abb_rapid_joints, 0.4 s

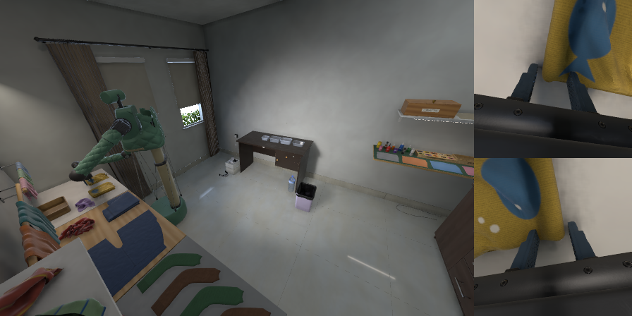R joints 21 11 -18 83 22 -101 -104, 771 -188 31, -6 8 -99, 86 51 0, 44. L joints 53 20 -89 87 54 -72 11, 702 -70 31, 5 -8 -100, -86 -51 0, 45. Torso joints 935. Base. Camera -397 2035 1098, -31 -82 -48, -92 39 -6
T_ROB_R: MoveAbsJ [20.6,10.9,-17.7,82.9,21.7,-100.7,-103.7], vmax, fine, tool0;
T_ROB_R: g_MoveTo 44.4;
T_ROB_L: MoveAbsJ [53.3,19.9,-88.8,86.6,53.9,-71.6,11.3], vmax, fine, tool0;
T_ROB_L: g_MoveTo 45.0;
Set_torso [935.4];
Set_base [0.0,0.0,0.0];

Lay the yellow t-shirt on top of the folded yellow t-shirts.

T_ROB_R: MoveAbsJ [20.5,10.8,-18.0,81.5,21.6,-99.1,-103.9], vmax, fine, tool0;
T_ROB_L: MoveAbsJ [52.7,19.4,-88.9,85.1,53.4,-70.7,10.8], vmax, fine, tool0;
Set_base [0.1,0.0,0.0];
